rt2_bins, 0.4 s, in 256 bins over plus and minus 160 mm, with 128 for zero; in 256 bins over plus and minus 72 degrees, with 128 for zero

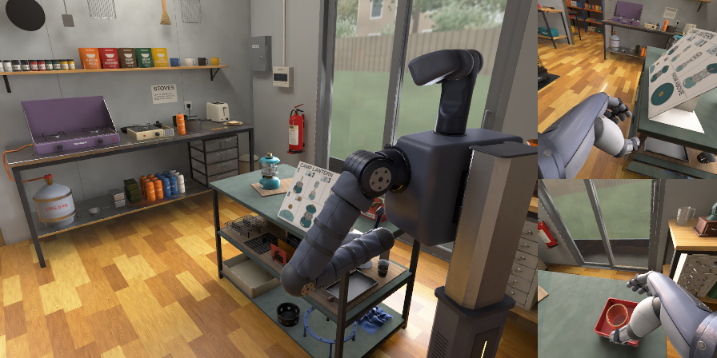R 602 -260 955, 65 20 -74, 29 -96 0, 89, tips 14 -5 124, 21 98 125, 4 99 125, -13 99 121, -27 97 106. L 302 91 842, 51 -46 -72, -67 -74 0, 40, tips 15 -19 124, 21 -74 125, 4 -75 125, -13 -75 121, -27 -77 109. Base. Camera -611 720 1503, 89 -30 -35, -32 -95 -1

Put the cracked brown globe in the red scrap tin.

0 128 128 129 128 128 128 19 128 128 128 128 128 128 128 128 128 128 128 128 128 128 128 128 128 128 128 128 128 148 128 128 128 128 128 128 128 128 128 128 128 128 128 128 128 128 128 128
